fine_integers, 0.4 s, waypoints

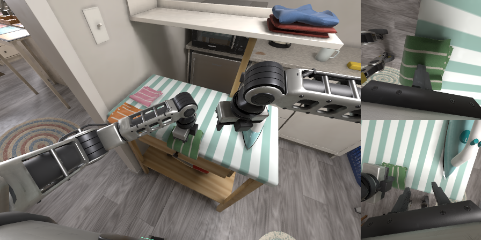R 407 -102 1018, 30 0 -95, 18 -98 5, 54. L 434 38 875, 9 -2 -100, 95 -29 9, 0. Base. Head 9 49. Camera 117 12 1355, 65 10 -75, 15 -99 0
40748,-10221,101767,30662,2926,4777,5434,43386,3816,87502,24672,18222,905,0,0,0,0,1506,8499

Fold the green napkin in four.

40789,-10221,101743,30665,2927,4769,5434,44112,3604,87399,24532,18293,841,44,29,0,0,1506,8496
